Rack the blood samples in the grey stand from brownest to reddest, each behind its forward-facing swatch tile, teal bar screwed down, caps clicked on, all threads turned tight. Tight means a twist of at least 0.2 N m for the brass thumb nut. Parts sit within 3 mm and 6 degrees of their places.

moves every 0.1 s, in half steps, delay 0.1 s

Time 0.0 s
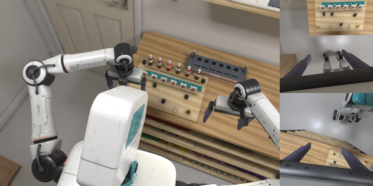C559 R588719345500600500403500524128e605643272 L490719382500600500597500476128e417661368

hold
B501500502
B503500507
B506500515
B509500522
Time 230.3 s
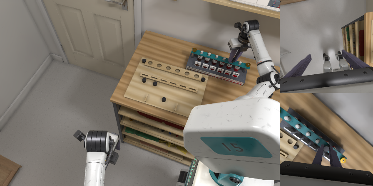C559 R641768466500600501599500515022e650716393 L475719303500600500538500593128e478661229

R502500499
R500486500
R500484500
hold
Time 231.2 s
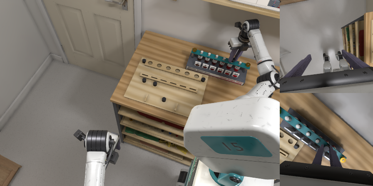C559 R642767466500600500599500514026e650715393 L475719304500600500538500593128e478661229

R502502499
R502496499
R500470500e497498503
R492448496e491502510
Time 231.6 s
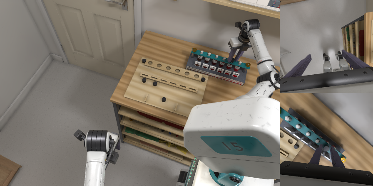C559 R642764466500600500599500514033e650715394 L475719304500600500538500593128e478662229

R461462480e494514500
R430490463500500500505e500526487
R418510454
R413520452
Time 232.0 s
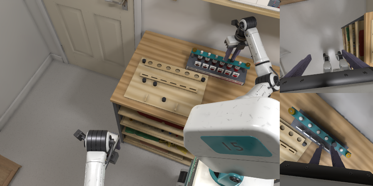C559 R629760460500600501599500514038e649720392 L475719304500600500538500593128e478661229

R411522453
R411522453498500501500
R411522451e497508499
R411524451e499494504
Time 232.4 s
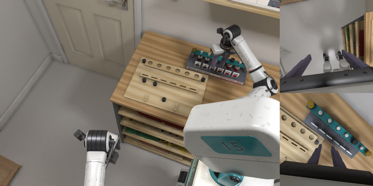C559 R609765450501600501599499515038e648724391 L475719304500600500538500593128e478662229

R411524451e494496508
R409522451
R410522453
R411522453
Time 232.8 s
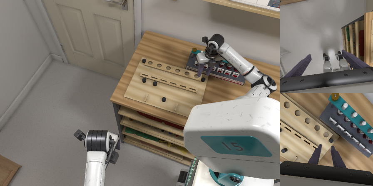C559 R590770439501600501599499515038e646723394 L475719304500600500538500593128e478661229

R411522453
R411522453
R411522451
R409522451
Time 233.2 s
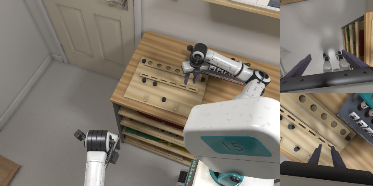C559 R570774429501600501599499515038e639720401 L475719304500600500538500593128e478661229

R410522453
R411522453e443428554
R420520458
R430518463
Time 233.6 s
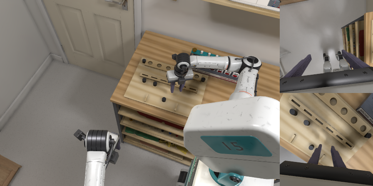C559 R552779419501600501599499515038e625704414 L475719304500600500538500593128e478661229

R438516467
R443518471
R456520477
R477512489
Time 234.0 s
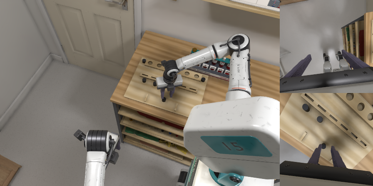C559 R540783413501600501599499515038e606681419 L475719304500600500538500593128e478661229

R492504496
hold
hold
R500516500
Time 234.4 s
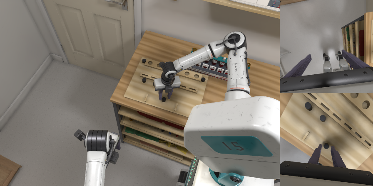C559 R539783412500600500599500515038e605680419 L475719304500600500538500592128e478661229

R500530500
R501530502
R498524501
R500514500
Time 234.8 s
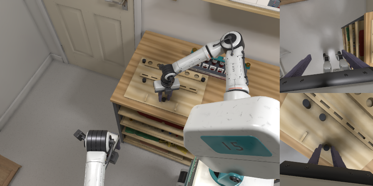C559 R539789412500600500599500515038e601680419 L475719304500600500538500593128e478661229

hold
hold
R500500500500500500462
hold
hold
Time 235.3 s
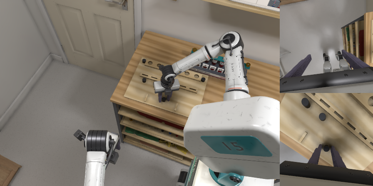C559 R539790412500600500599500515038e601680419 L475719304500600500538500593128e478661229

hold
hold
hold
R503496501
R514478510500496500500
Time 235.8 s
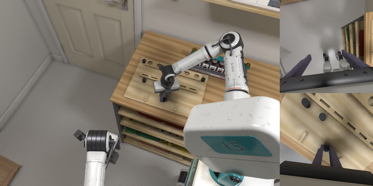C559 R539790412500600500599500515022e601681419 L475719304500600500538500593128e478661229

R527462518500492500500
R541466528500488500500e592570489
R549478532502482499500e600620478
R556486533501480497500e589632465
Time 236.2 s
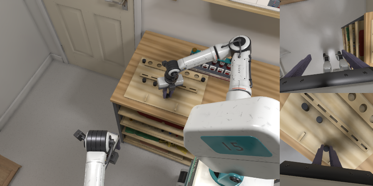C559 R544784416499600500598501520022e615689418 L475719304500600500538500593128e478662229

R568482542501478497500e575612453
R582480552501474497500
R589478556501472497500
R589478556501472496500
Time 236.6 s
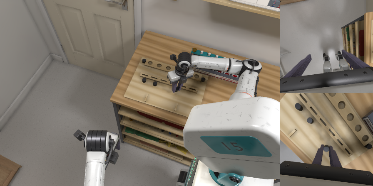C559 R561779426498600500592502540022e635718404 L475719304500600500538500593128e478662229

R587476556501472496500
R586476557501472497500
R587476554501472497500
R587476554501472497500
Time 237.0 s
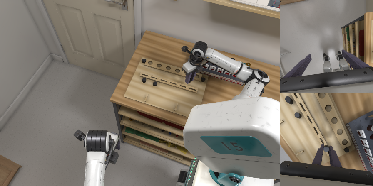C559 R580774438499600500581501558022e642722397 L475719304500600500538500593128e478662229

R585476555501470497500
R586476557501470497500
R586476557501472497500
R585476555502472499500
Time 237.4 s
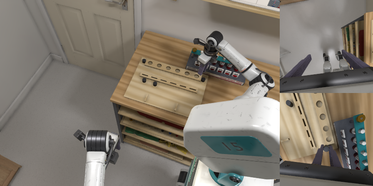C559 R598768450499600499566501575022e646721395 L475719304500600500538500593128e478662229

R585474555502472499500
R585476555501472497500
R586480557503472497500
R583484556503472497500
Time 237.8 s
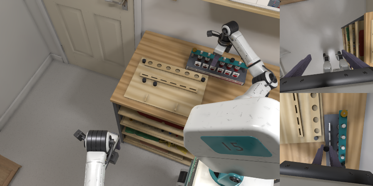C559 R617763462499600499549501587022e647716396 L475719304500600500538500593128e478662229

R569494546501480497500
R552504535501488497500
R529506522
hold
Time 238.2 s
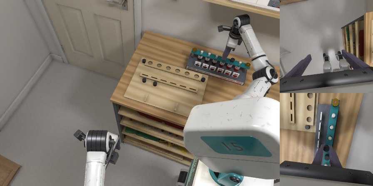C559 R630763469499600499537501593022e646713399 L475719304500600500538500593128e478662229

hold
hold
R501502502
R501506502
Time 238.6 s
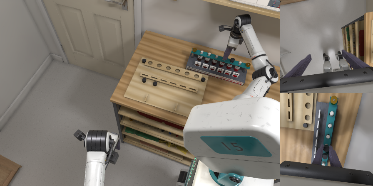C559 R631763471500600500537500593022e645712399 L475719304500600500538500593128e478662229

R500508500
R500512500
R500514500
R500514500
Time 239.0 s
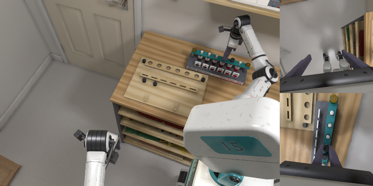C559 R631765471500600500537500593022e645713399 L475719304500600500538500593128e478662229

R500522500
R500522500
hold
R501512502
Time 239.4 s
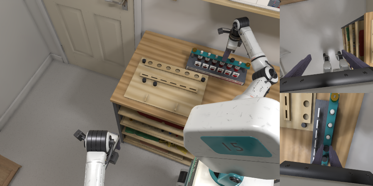C559 R631768471500600500537500593022e646714398 L475719303500600500538500593128e478662229

R501500502
R503486501
R500484500
hold
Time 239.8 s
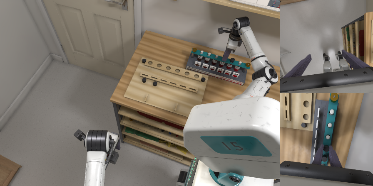C559 R631767471500600500537500593022e646713398 L475719304500600500538500593128e478662229

hold
R500498500
R500504500502500499511
hold
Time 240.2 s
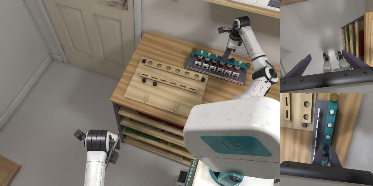C559 R631767471500600500537500593022e646713398 L475719304500600500538500593128e478662229

hold
R500502500
hold
hold
R500500500500492500500
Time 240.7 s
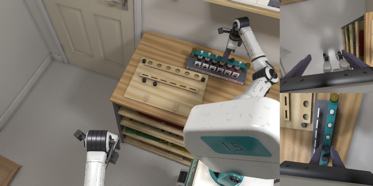C559 R631767471500600501537499593033e646714398 L475719304500600500538500593128e478662229

R500500500500454500500e498504501
R499496498500420500500e494510502
R492474494498440501500
R479454488500474500500
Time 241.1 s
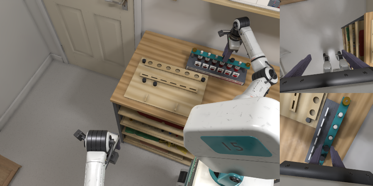C559 R631766470500600500500500600033e645714398 L475719304500600500538500593128e478661229

R450472473500482500500
R424504459500478500500
R414528454498474501500
R416538453498474501500
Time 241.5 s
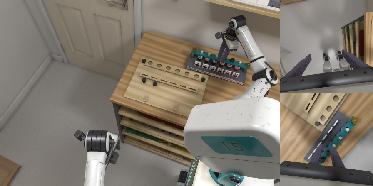C559 R621762465500600501485499599033e646716397 L475719304500600500538500593128e478661229

R429538461498480501500
R445532469498486501500
R467518484
R489506493499498503500
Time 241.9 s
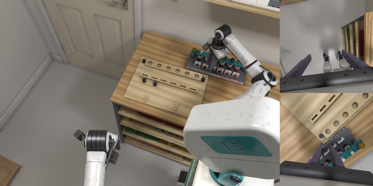C559 R604770456501600500469500595033e646718396 L475719304500600500538500593128e478661229

hold
R500500500
B501500500
B509500500
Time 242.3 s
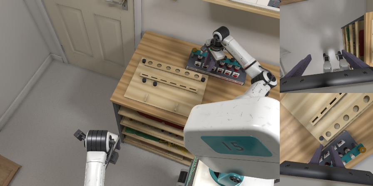C559 R604770456500600500469500595033e646719396 L475719304500600500538500593128e478661229

B522500500
B536500500
B547500500
B554500500
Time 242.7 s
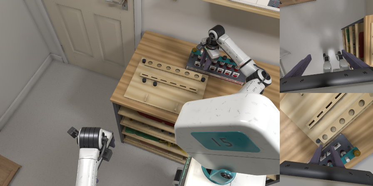C559 R596770459499600500469500595033e638719399 L467719307500600500538500593128e470661233

B557500500
B555500500
B549500500
B538500500
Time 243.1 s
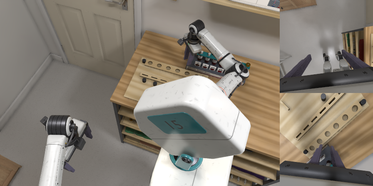C559 R570770470500600500469500595033e610719411 L441719318500600500538500593128e442661244

B525500500
B510500500
hold
hold
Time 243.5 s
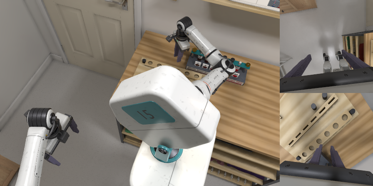C559 R561770473500600500469500595033e604719413 L433719321500600500538500593128e436661247

hold
hold
hold
hold
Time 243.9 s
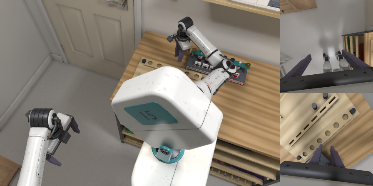C559 R562770473500600500469500595033e604719413 L434719321500600500538500593128e437661247

R473506484500488500500
R443514469500476500500
R425516461500470500500
R419518456500466500500
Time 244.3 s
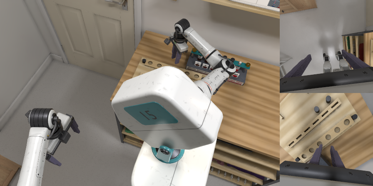C559 R554772469500600500458500591033e603718414 L433719321500600500538500593128e437661247

R416520453500464500500
R414520454498464501500
R414518454499464503500
R413518452499464503500
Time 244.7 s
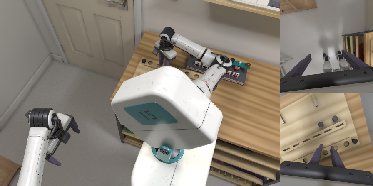C559 R537776460501600500438500578033e599716419 L434719321500600500538500593128e437661247

R412518454499464503500
R415520456499466503500
R429520461501476502500
R448520472501486502500
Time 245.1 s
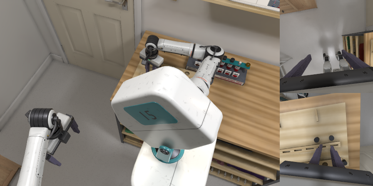C559 R516781449501600500417500556033e587704429 L433719321500600500538500593128e437661247

R469512485499492503500
hold
hold
hold
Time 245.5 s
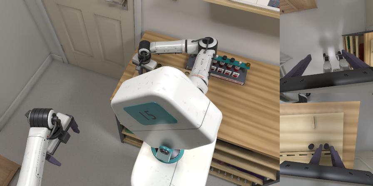C559 R511783446500600500415500552033e583701431 L433719321500600500538500592128e437661247

hold
R499516503
R501530502
R501530502
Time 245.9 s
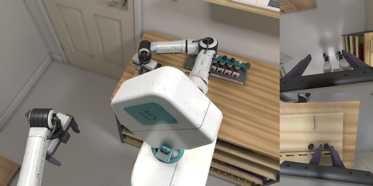C559 R511785446500600500415500552033e582700432 L434719321500600500538500593128e437661247

R501524502
R500514500
hold
hold
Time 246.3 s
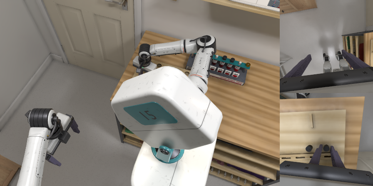C559 R511790446500600500415500552033e581698432 L433719321500600500538500593128e437661247

R500500500500500500467
hold
hold
hold
hold
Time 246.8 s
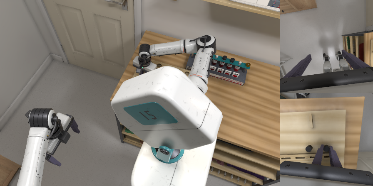C559 R511790446500600500415500552022e581698432 L433719321500600500538500593128e437661247

hold
R503494501
R510470505500502500500
R526448508500506500500
R557452518500520500500
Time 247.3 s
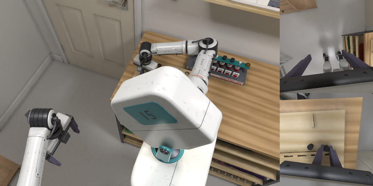C559 R513785447499600500415499553022e583701431 L433719321500600500538500593128e437661247

R586468529499532498500
R601478535499536498500
R604478536501538497500e552538448
R603476534501538496500
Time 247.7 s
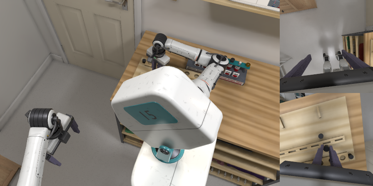C559 R534777454498600500433499574022e600719417 L434719321500600500538500593128e436661247

R603476534501538496500
R603478534499538498500
R603478534499538498500
R601478535501538497500
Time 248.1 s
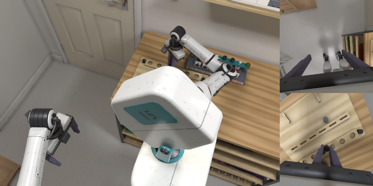C559 R556772461499600500457500590022e607723408 L434719321500600500538500593128e436661247

R601476535501538497500
R601476535499538498500
R602476537499538498500
R602478537501538497500
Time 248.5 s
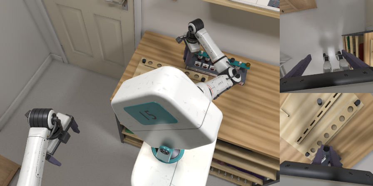C559 R579767469498600499484500599022e610722405 L434719321500600500538500593128e436661247

R601478535501538497500
R601480535501538497500
R599484535501536497500
R583494532501526497500
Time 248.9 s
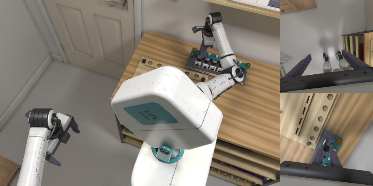C559 R601762476498600499513501599022e611718405 L433719321500600500538500593128e436661247

R564504524501516496500
R536506513
hold
R501500502502500499500
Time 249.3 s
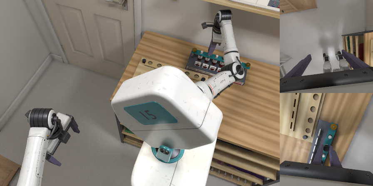C559 R610763479500600500520500598022e611716407 L433719321500600500538500593128e436661247

hold
hold
R501502502
R501506502
R498510501
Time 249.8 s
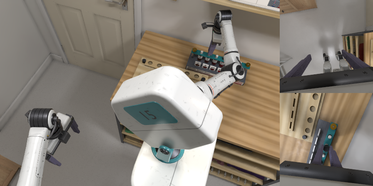C559 R610763479500600500520500598022e611716407 L433719321500600500538500593128e437661247

R500514500
R500514500
R500514500
R500518500
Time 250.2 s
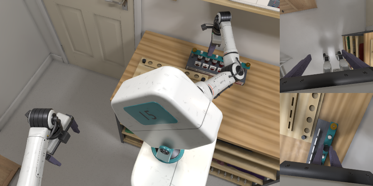C559 R610766479500600500520500598022e611717406 L434719321500600500538500593128e437661247

R500520500
R500516500
R500512500
R501500502
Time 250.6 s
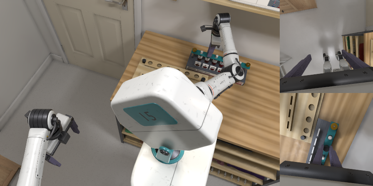C559 R610768479501600500520499598022e611717406 L433719321500600500538500593128e436661247

R501488502
R500486500
R499490498
hold
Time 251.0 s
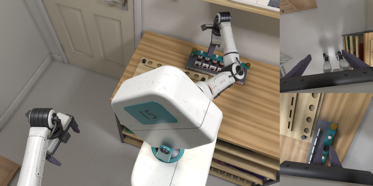C559 R610767479500600500520500598022e611717406 L434719321500600500538500593128e437661247

hold
R500500500
R500504500500500500510
R500506500
hold
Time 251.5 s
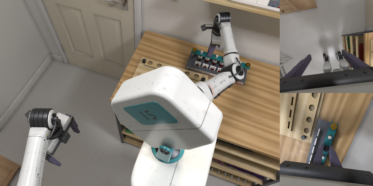C559 R610767479500600500520500598022e611717406 L433719321500600500538500593128e437661247

hold
R497496499
R481482500e494504506
R461470503500502500500
